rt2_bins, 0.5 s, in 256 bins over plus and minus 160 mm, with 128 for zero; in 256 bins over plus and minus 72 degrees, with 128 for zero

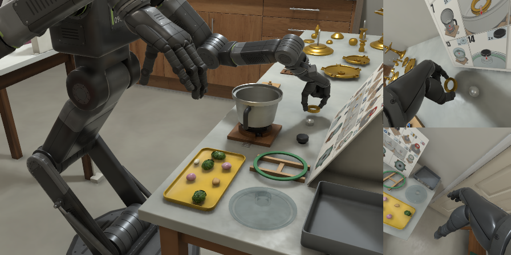R 425 -379 319, 0 0 -100, 100 0 0, 96, tips 15 -12 123, 21 106 124, 4 106 125, -13 107 122, -28 104 102. L 579 261 37, -5 6 -100, -72 -69 -1, 25, tips 15 -18 124, 15 -71 125, 6 -44 65, -10 -41 58, -21 -41 52. Base. Camera 766 -984 584, -40 80 -46, 90 44 -3

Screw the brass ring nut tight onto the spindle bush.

0 128 128 128 128 128 128 0 128 128 128 128 128 128 128 128 128 128 128 128 128 128 128 99 86 196 128 127 111 230 128 128 128 128 128 128 128 127 127 127 127 128 128 127 127 128 128 128
